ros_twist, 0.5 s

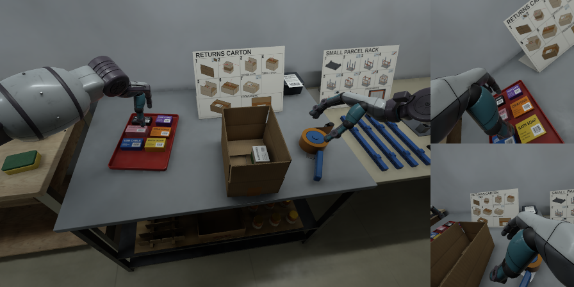R 627 -420 282, 5 64 -77, 100 -7 1, 91, tips 21 2 154, 30 114 155, 6 113 154. L 840 173 215, -2 0 -100, -99 15 2, 58, tips 21 -5 153, 22 -111 155, 9 -54 92. Base. Head -8 49. Camera 174 -10 755, 66 -9 -75, -13 -99 0

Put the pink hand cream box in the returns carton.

right_twist: {linear: {x: 0.000, y: 0.000, z: 0.000}, angular: {x: 0.00, y: 0.00, z: 0.00}}
right_gripper: {position: 0.090}
right_thumb: {thumb_x: 0.000, thumb_y: 0.000, thumb_z: 0.000}
right_index: {index_x: 0.000, index_y: 0.000, index_z: 0.000}
right_middle: {middle_x: 0.000, middle_y: 0.000, middle_z: 0.000}
left_twist: {linear: {x: 0.091, y: 0.205, z: -0.069}, angular: {x: 0.01, y: -0.03, z: -0.05}}
left_gripper: {position: 0.058}
left_thumb: {thumb_x: 0.000, thumb_y: 0.000, thumb_z: 0.000}
left_index: {index_x: 0.000, index_y: 0.000, index_z: 0.000}
left_middle: {middle_x: 0.000, middle_y: 0.000, middle_z: 0.000}
cmd_vel: {linear: {x: 0.000, y: 0.000}, angular: {z: 0.000}}
head: {pan: 0.00, tilt: 0.00}
